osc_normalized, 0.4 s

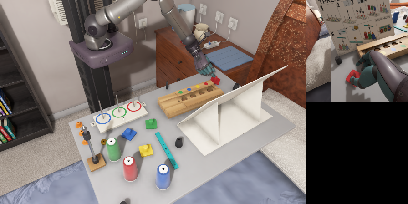R 537 409 60, 54 45 -71, 64 -77 1, 23, tips 15 21 124, 15 73 125, 7 43 74, -10 40 66, -22 39 59. Base. Camera 1052 -483 754, -55 48 -68, 66 75 -1

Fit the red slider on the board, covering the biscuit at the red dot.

[0.044, 0.040, -0.138, 0.000, 0.000, 0.000, 0.74, 0.003, 0.034, -0.003, 0.004, -0.031, -0.003, 0.000, 0.000, 0.000, 0.000, 0.000, 0.000, 0.000, 0.000, 0.000, 0.000, 0.000, 0.000]
